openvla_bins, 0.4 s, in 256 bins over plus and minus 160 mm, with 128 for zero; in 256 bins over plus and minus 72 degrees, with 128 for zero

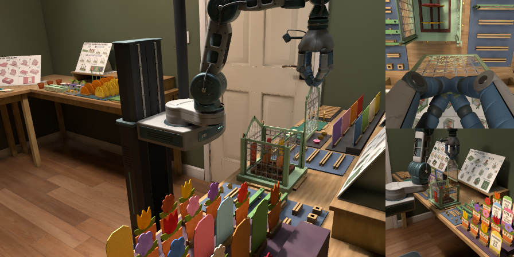R 388 -153 1044, 5 94 32, 99 -9 13, 2, tips 0 -10 157, 10 0 156, 0 11 157, -11 0 156. Base. Camera 552, -4 -95 -32

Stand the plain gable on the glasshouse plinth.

98 131 108 128 128 128 0 128 128 128 128 128 128 128 128 128 128 128 128 128 128 128
